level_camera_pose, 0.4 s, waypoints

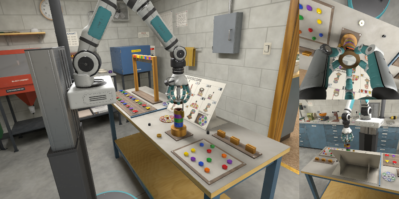R 139 328 932, 0 100 0, 14 0 99, 54, tips 0 -34 147, 33 -11 146, 21 29 146, -20 28 146, -32 -11 146. Base. Camera 535, -2 32 95, 100 6 0
R535582483500600500514500599054t500500500i500500500m500500500r500500500l500500500 B500500500

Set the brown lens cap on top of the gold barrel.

R534592483500600500515500599039t500508497i488505495m493489495r507490496l511502496
